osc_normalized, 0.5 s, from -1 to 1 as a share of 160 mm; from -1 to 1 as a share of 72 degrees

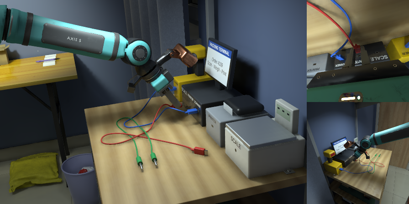R 842 60 873, 53 -2 -85, 4 100 0, 17. Camera 500 -1044 1338, 22 90 -37, 96 -27 -9

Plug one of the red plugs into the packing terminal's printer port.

[0.111, -0.036, 0.009, 0.001, 0.001, 0.008, 0.84]
